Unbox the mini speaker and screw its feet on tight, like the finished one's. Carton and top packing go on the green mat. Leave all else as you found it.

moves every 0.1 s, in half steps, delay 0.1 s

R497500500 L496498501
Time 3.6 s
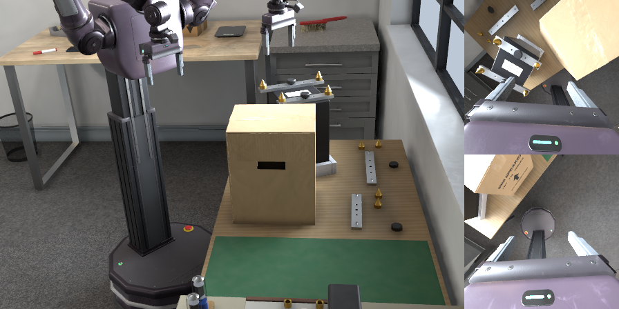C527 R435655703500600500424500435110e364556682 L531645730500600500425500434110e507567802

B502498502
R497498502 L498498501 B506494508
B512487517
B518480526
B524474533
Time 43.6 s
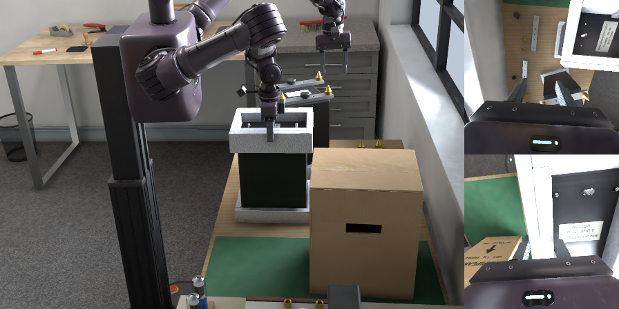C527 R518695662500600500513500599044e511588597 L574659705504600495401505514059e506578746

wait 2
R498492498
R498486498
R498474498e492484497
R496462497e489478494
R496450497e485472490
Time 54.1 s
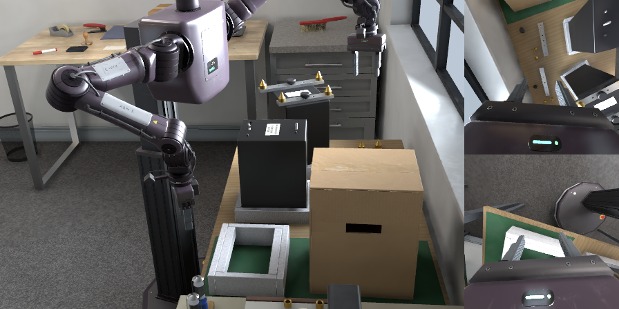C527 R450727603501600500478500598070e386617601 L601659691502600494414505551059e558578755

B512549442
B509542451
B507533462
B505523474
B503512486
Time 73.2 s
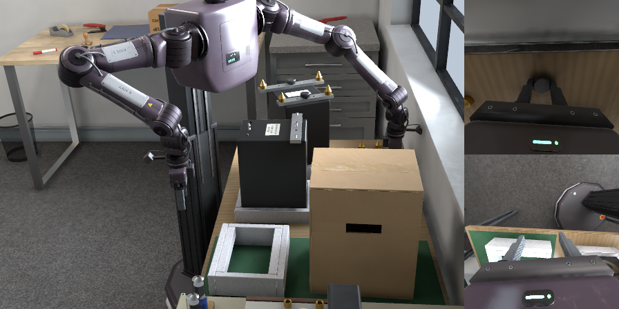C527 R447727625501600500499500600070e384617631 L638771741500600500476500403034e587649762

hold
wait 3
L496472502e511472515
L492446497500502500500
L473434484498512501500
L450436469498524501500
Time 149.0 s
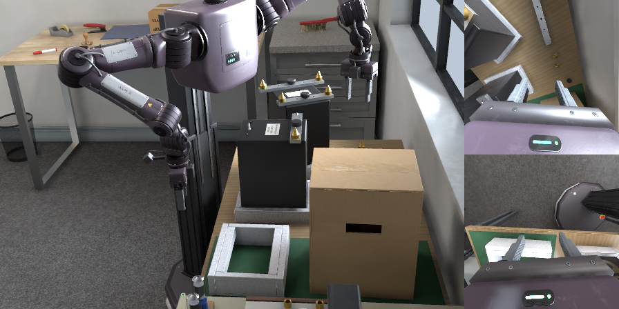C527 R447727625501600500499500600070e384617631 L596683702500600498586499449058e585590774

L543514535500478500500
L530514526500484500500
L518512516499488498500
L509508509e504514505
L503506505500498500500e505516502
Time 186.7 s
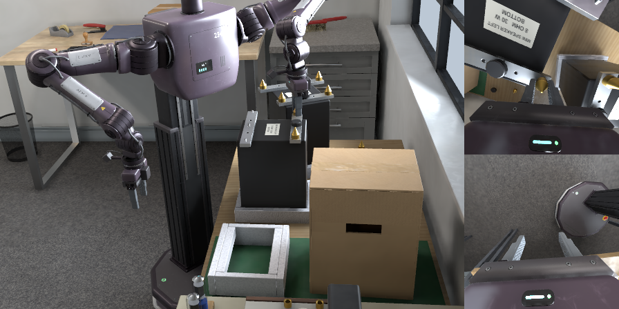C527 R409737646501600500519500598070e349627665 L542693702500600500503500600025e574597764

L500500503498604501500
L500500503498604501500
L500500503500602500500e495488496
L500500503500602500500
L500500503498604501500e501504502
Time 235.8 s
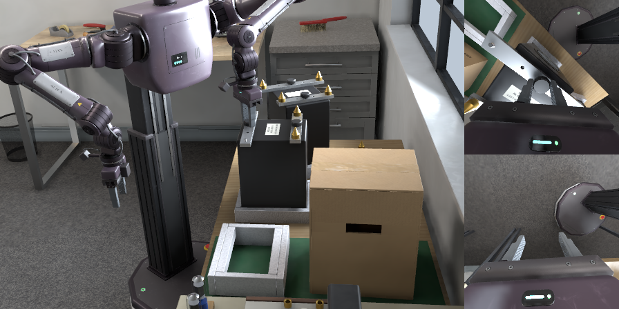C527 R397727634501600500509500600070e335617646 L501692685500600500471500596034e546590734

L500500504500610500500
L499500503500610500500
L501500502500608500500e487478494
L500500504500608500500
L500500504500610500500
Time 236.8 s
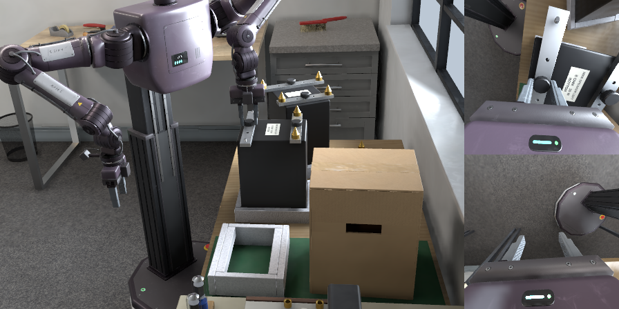C527 R397727634501600500509500600070e335617646 L501692685500600500598500479034e540580732

L500500504500610500500
L500500504500610500500
L499500503500608500500e480480494
L499500503500608500500
L499500503500610500500
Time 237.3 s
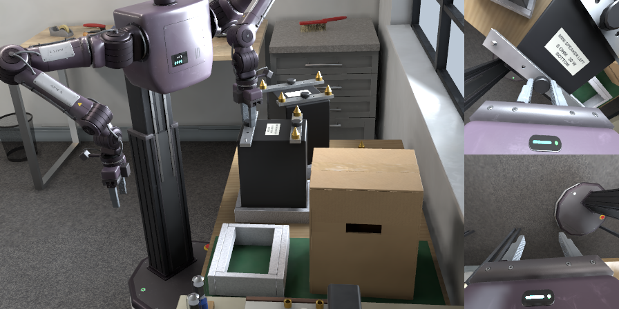C527 R397727634501600500509500600070e335617646 L501692685500600500532500405034e535574732

L501500502500610500500
L499500503500608500500e475478490
L499500503500608500500
L499500503500584500500
L501500502500540500500
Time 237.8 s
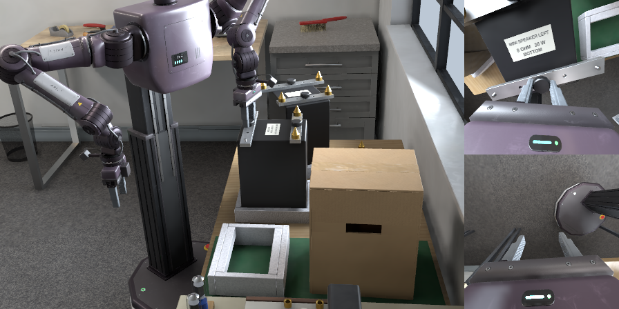C527 R397727634501600500509500600070e335617646 L501693685500600500437500423034e529568730

hold
hold
hold
hold
L499500503500500500510
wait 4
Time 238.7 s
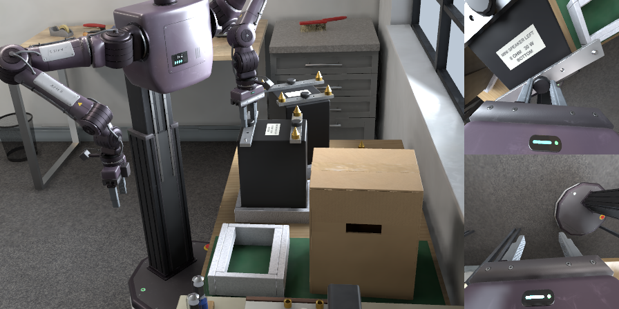C527 R397727634501600500509500600070e335617646 L501693685500600500429500429039e529568730

hold
L500498504500476500500
L500498504500434500500
L502500503500404500500
L501500502499396498500e517518501
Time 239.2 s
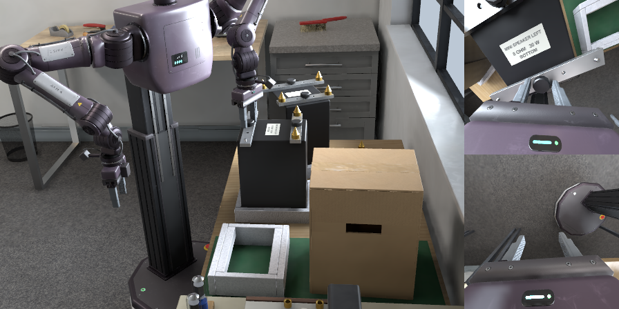C527 R397727634501600500509500600070e335617646 L501693685500600500456500410044e532571731

L499500503500394500500
L499498503500394500500
L500498504500394500500e515518502
L499500503500394500500
L499500503500394500500
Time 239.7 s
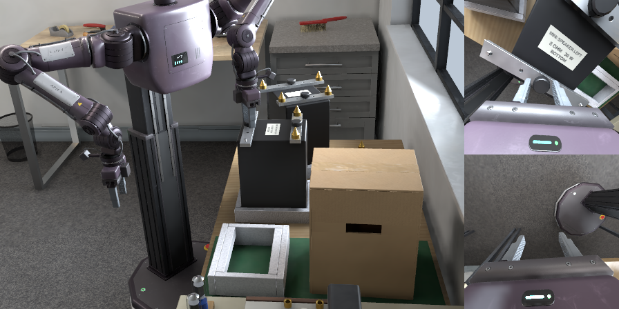C527 R397727634501600500509500600070e335617646 L501692685500600500553500415044e537576732

L501498502499396498500
L500500504499394498500e512516500
L500500504500394500500
L499498503500394500500
L499498503500394500500
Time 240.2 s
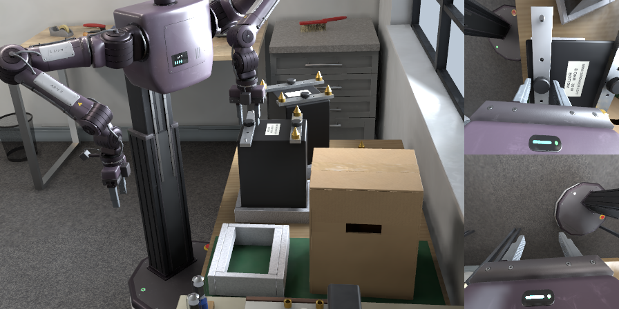C527 R397727634501600500509500600070e335617646 L501693685500600500600500499044e542582733

L501500502500396500500e510518501
L499500503500394500500
L499498503500394500500
L499500503500396500500e509516499
L499500503499394498500
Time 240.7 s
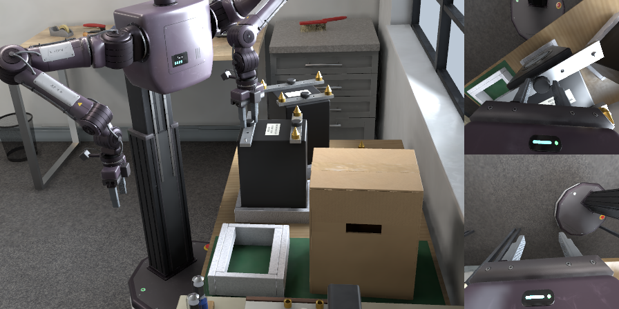C527 R397727634501600500509500600070e335617646 L501693685500600500554500584044e545587734

L499500503499394498500
L500500504500394500500e507516500
L502498503500394500500
L501498502500394500500
L499500503500394500500
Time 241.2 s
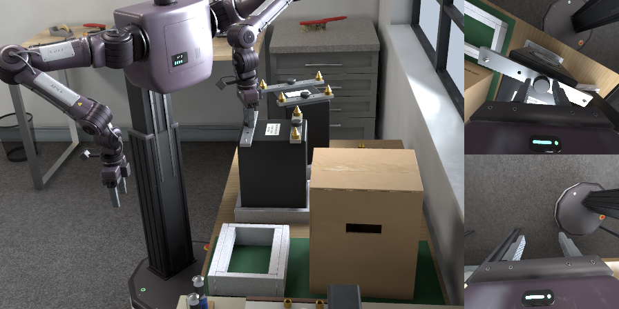C527 R397727634501600500509500600070e335617646 L501692685501600500458500591044e547592734

L499500503500396500500e506514499
L499498503500396500500
L500498504500418500500
L500500504500460500500
L499500503
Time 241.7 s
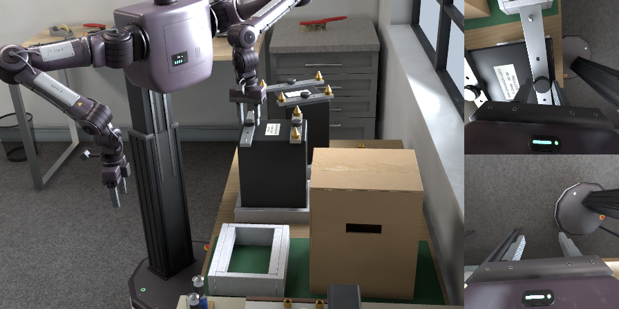C527 R397727634501600500509500600070e335616646 L501693685500600500404500527044e549596734

hold
L499500503500500500481
hold
hold
hold
hold
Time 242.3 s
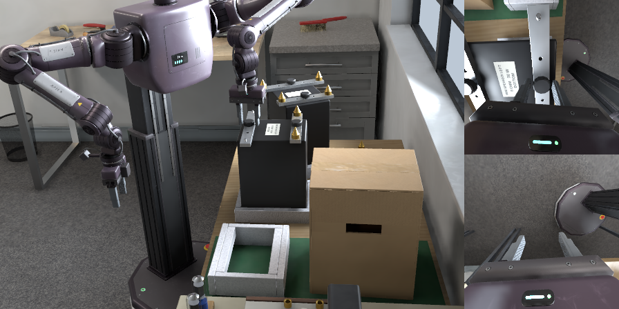C527 R397727634501600500509500600070e335616646 L501693685500600501403500525041e549596734

hold
hold
hold
L502498503500526500500
L501498502500568500500e495484499
L501498502500596500500
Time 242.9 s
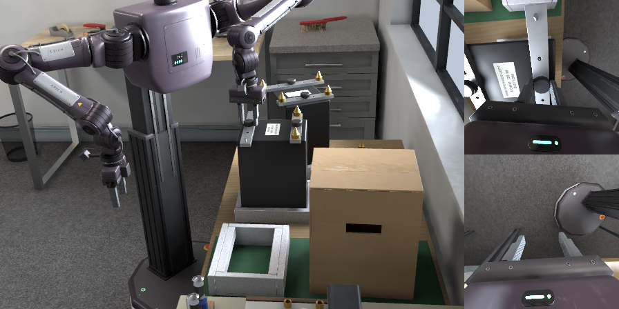C527 R397727634501600500509500600070e335617646 L501693685500600501408500539034e548595734

L499498503498606501500
L499498503498608501500e491480501
L499498503500608500500
L499498503500608500500
L500498504500608500500e491480496
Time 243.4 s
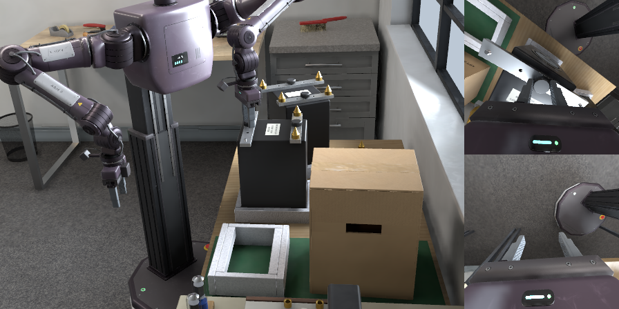C527 R397727634501600500509500600070e335617646 L501693685500600500484500599034e546590733

L500498504500608500500
L499498503500608500500
L499498503500606500500e490478499
L499498503500606500500
L499498503500608500500e487478498
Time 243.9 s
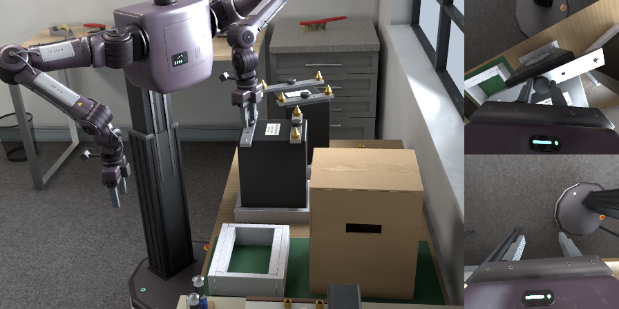C527 R397727634501600500509500600070e335617646 L501693685501600500576499566034e543585733

L500498504500608500500
L500498504500606500500
L499498503501606502500e485478495
L499498503501608502500
L499498503500608500500
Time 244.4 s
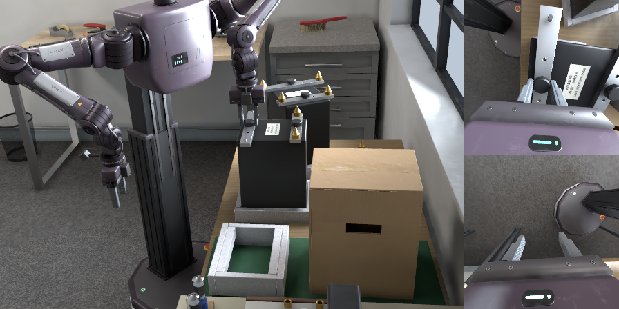C527 R397727634501600500509500600070e335617646 L501693685501600500595499470034e539579732

L499498503500606500500e482480497
L500498504501606502500
L500498504501608502500
L499498503500608500500e479478492
L499498503500608500500
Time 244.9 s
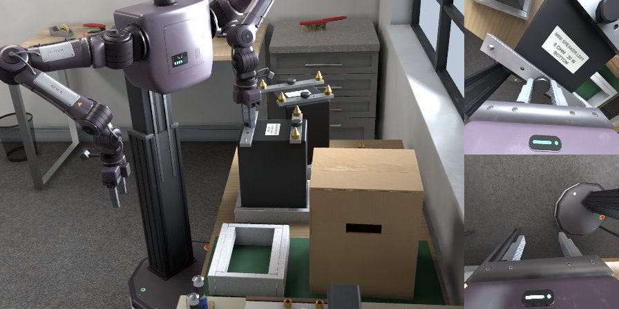C527 R397727634501600500509500600070e335617646 L501693685500600500524500403034e535574731

L499498503500606500500
L499498503500606500500
L499498503500608500500e473478491
L499498503500584500500
L499498503500540500500
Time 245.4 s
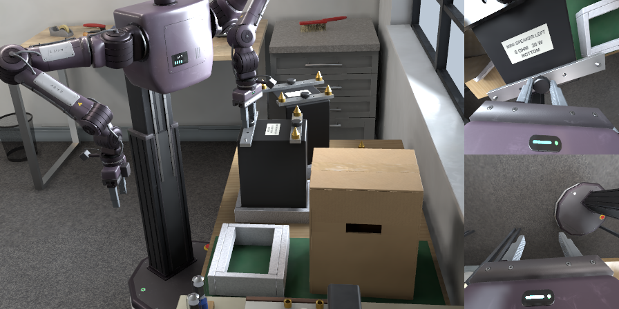C527 R397727634501600500509500600070e335616646 L501693685500600500432500427034e529568730

hold
hold
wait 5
L499496503500500500510
L499496503500500500509
hold
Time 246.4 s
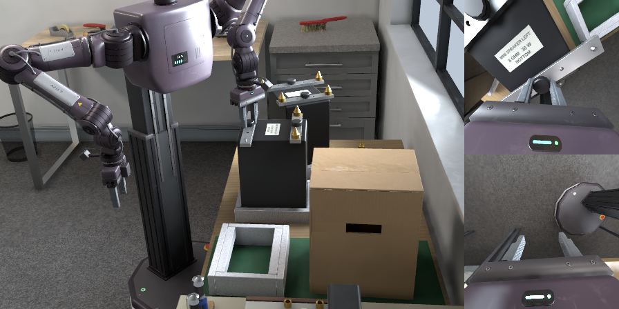C527 R397727634501600500509500600070e335616646 L501693685500600500425500434034e529568730

hold
L499500503500476500500
L501500502500432500500
L501500502500404500500
L500500504500396500500
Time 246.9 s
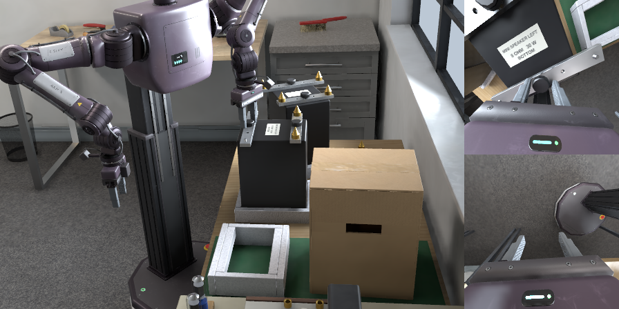C527 R397727634501600500509500600070e335616646 L501693685500600500451500413043e532571730

L500500504500394500500e516518504
L500498504500394500500
L499498503500394500500
L499500503500394500500
L499500503500394500500e514518501
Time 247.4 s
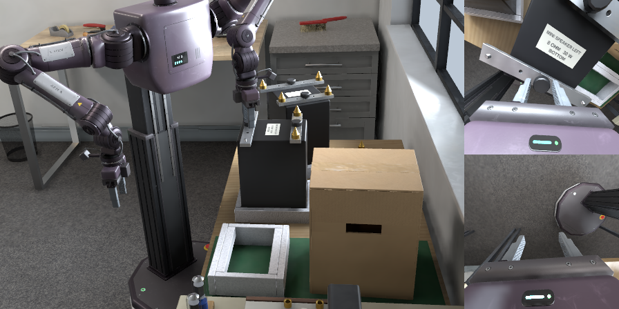C527 R397727634501600500509500600070e335617646 L501693685500600500547500412043e537577732

L501500502499396498500
L500500504499394498500
L499498503500394500500
L499498503500396500500e512518500
L499500503500394500500
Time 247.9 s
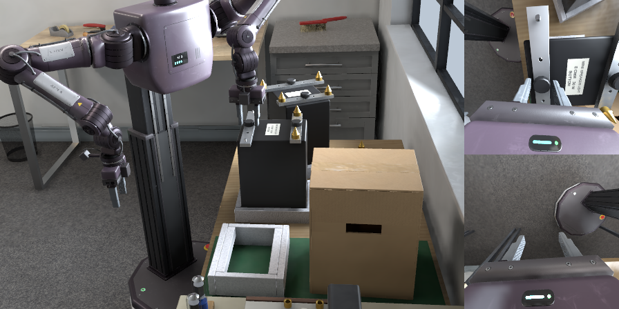C527 R397727634501600500509500600070e335617646 L501693685500600500600500493043e541582732

L499500503500394500500
L499498503500394500500e510516501
L502498503499396498500
L499500503499396498500
L499500503500394500500e509518499
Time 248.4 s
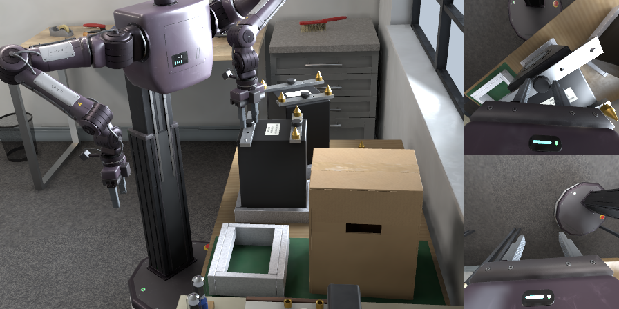C527 R397727634501600500509500600070e335617646 L501693685501600500560499580043e545587733

L499500503500394500500
L499500503500394500500
L500498504500394500500e508518502
L502498503500394500500
L499500503500394500500e506516499
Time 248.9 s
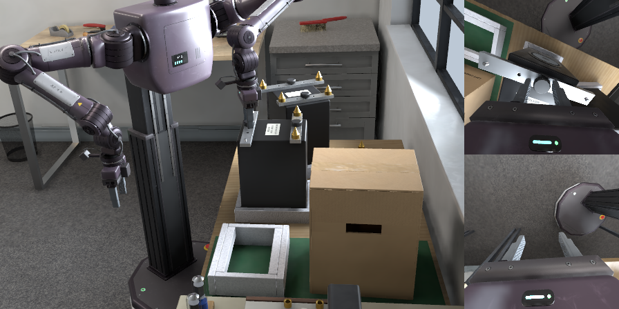C527 R397727634501600500509500600070e335617646 L501693685500600500464500593043e547592734

L499500503500394500500
L499498503500396500500
L499500503500420500500e504510500
L499500503500462500500
L499498503500490500500
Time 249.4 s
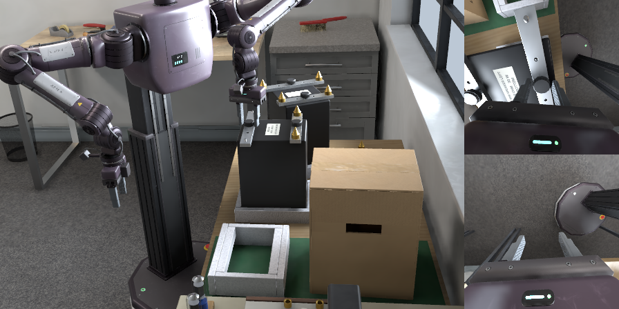C527 R397727634501600500509500600070e335617646 L501693685500600500406500533043e549595734

hold
L500500504500500500460
L500500504500500500460
L499498503500500500460
hold
hold
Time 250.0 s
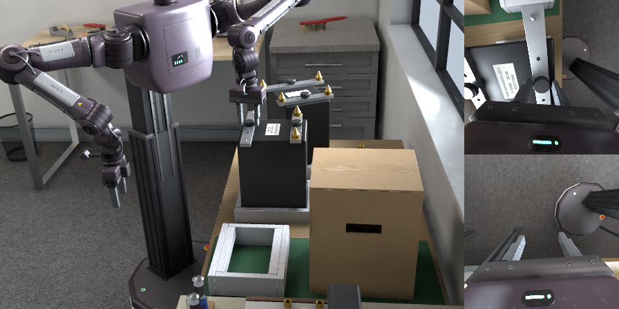C527 R397727634501600500509500600070e335617646 L501693685500600501405500531043e549595734

hold
hold
hold
L500500504500500500465
hold
L500500504500524500500
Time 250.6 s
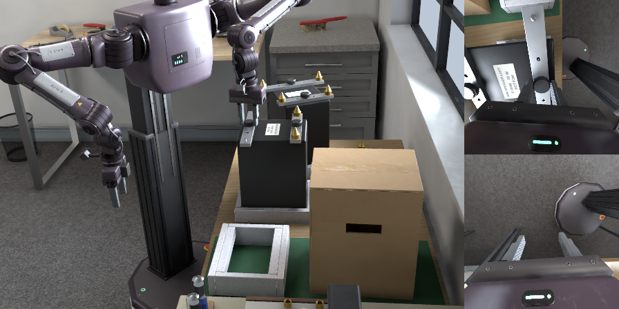C527 R397727634501600500509500600070e335617646 L501693685500600501405500532035e549595734

L499500503498566501500
L499500503498596501500
L499500503500604500500e490478495
L499500503500606500500
L501500502500606500500
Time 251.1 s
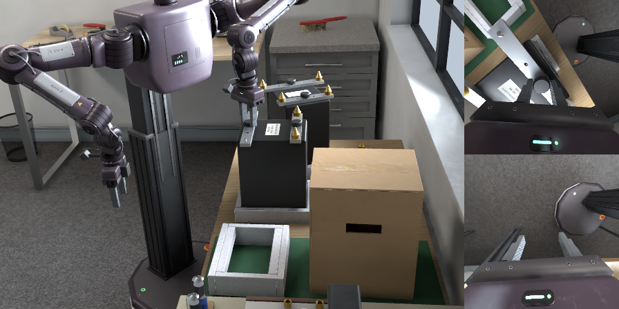C527 R397727634501600500509500600070e335617646 L501693685500600500450500587035e547591733

L501500502500606500500
L501500502500604500500e492480498
L501500502500604500500
L501500502500606500500
L501500502500606500500e489480497
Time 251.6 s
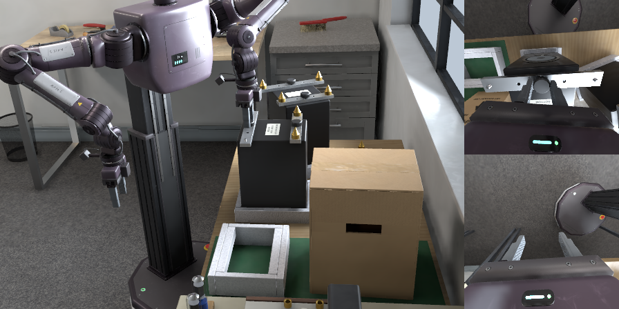C527 R397727634501600500509500600070e335617646 L501693685501600500546500589035e545587733

L501500502500606500500
L501500502500604500500e486480497
L501500502500604500500
L501500502500606500500
L501500502500606500500e484478493
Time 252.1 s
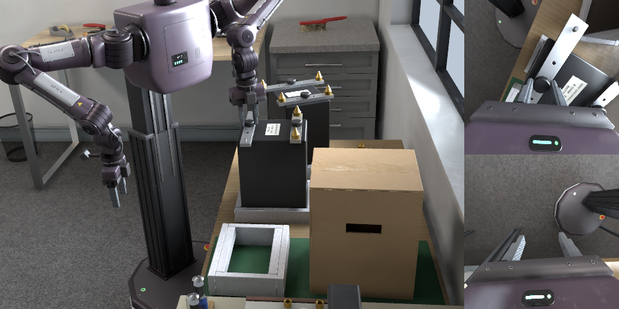C527 R397727634501600500509500600070e335617646 L501693685500600500600500508035e541582733

L498500501500604500500
L498500501500604500500
L498500501500606500500e482480494
L498500501500606500500
L499500503500608500500
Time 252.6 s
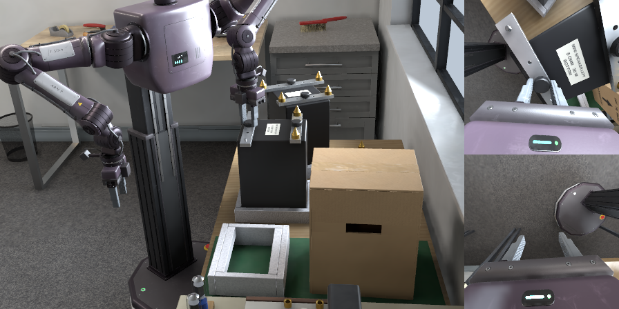C527 R397727634501600500509500600070e335617646 L501693685500600500562500421035e537576731

L499500503500608500500e480480494
L502500503500608500500
L501500502500610500500
L501500502500610500500e476480491
L499500503500610500500
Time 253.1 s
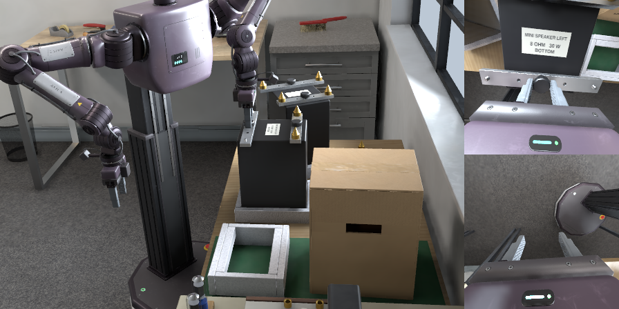C527 R397727634501600500509500600070e335617646 L501693685500600500468500405036e532571730

L499500503500586500500
L498500504500544500500
hold
hold
L499500503500504500512
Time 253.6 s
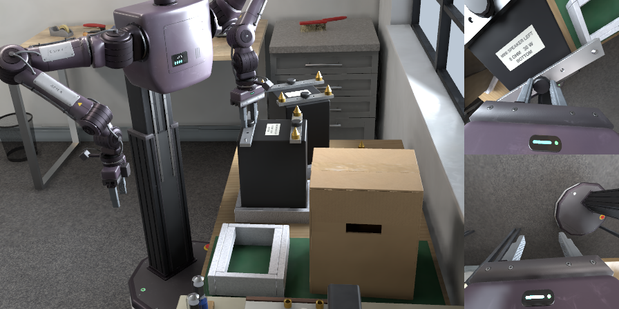C527 R397727634501600500509500600070e335617646 L501693685501600500428500431034e529569730

hold
hold
hold
hold
hold
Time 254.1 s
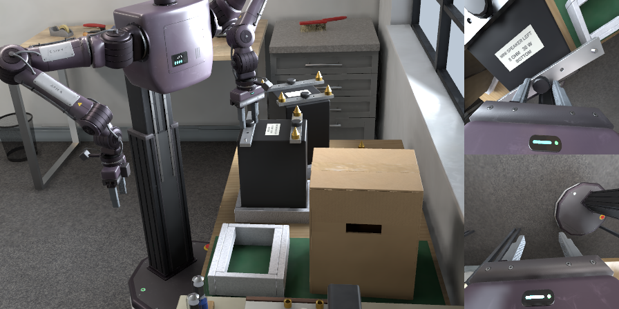C527 R397727634501600500509500600070e335617646 L501693685501600500427501432046e529569729

L500496504
L500480504500496500500
L500464504500492500500
L502466503500484500500
L502480503500476500500
L502488503500472500500
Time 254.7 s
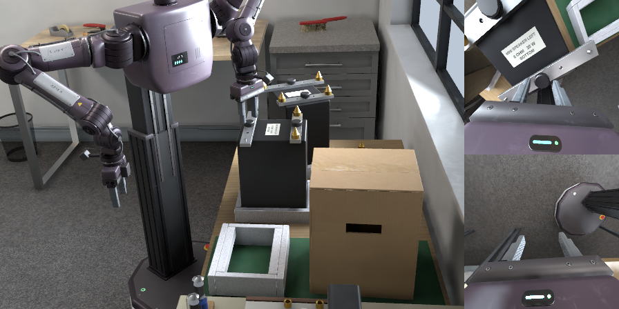C527 R397727634501600500509500600070e335617646 L501687685500600500433501425046e529566734

L502492503500472500512
L503492505500472500500e501498509
L501490506500472500500e501496509
L502488508500472500500e505498511
L505486509500472500500e507498515
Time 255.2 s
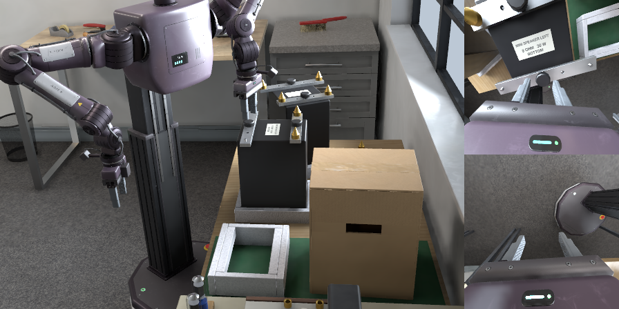C527 R397727634501600500509500600070e335617646 L502684686500600501456501410053e530566737

L511482510500472500500e505498520
L513478511500470500500e506496525
L518470515498468501500
L525462518500466500500e517504548
L531456521500466500500e523510554
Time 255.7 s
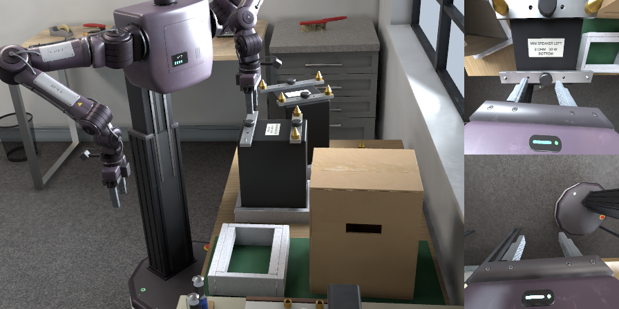C527 R397727634501600500509500600070e335617646 L506678688500600500484500401058e533565747

L535454523500468500500e524516555
L533456524500472500500e521518553
L531460521500478500500e514512546
L525468518499482498500e511512533
L517478513501486497500e512516520
